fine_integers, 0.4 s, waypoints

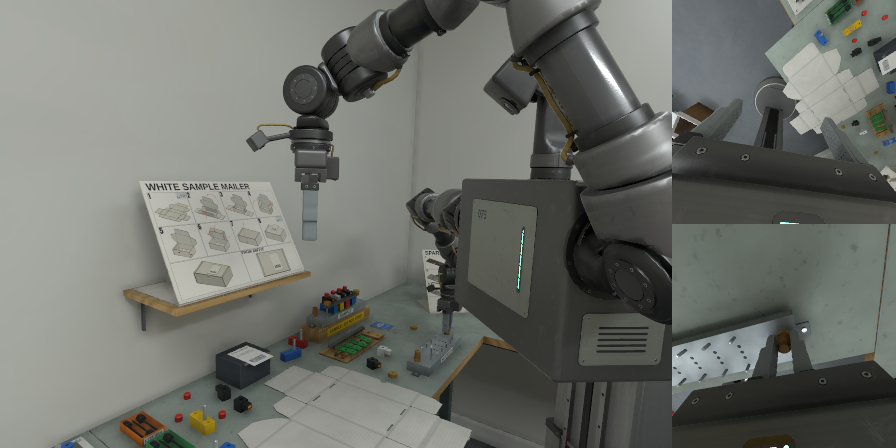R -76 -727 54, 0 -1 -100, -67 -74 0, 18. L 457 9 522, 0 0 -100, 0 -100 0, 110. Camera 467 640 605, -8 -99 -12, -100 8 3
-7582,-72741,5446,29273,-11244,103,1848,45735,895,52199,-31408,-14,8,11000

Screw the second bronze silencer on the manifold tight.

-7484,-72739,5417,21392,-23037,138,1241,45726,874,52206,-31408,-38,8,11000
